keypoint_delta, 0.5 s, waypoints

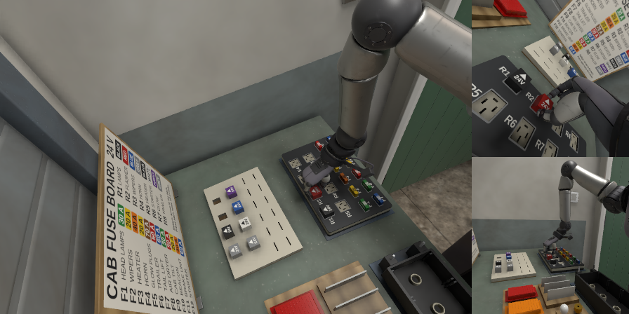R 98 682 397, 0 100 0, -95 0 -31, 13, tips 12 21 104, 13 55 105, 6 38 52, -8 36 47. Base. Camera 737, -15 77 63, 98 19 0

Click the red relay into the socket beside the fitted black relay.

R498485500506500502494500498t500495499i500505500m500500500r500500500 B500500500
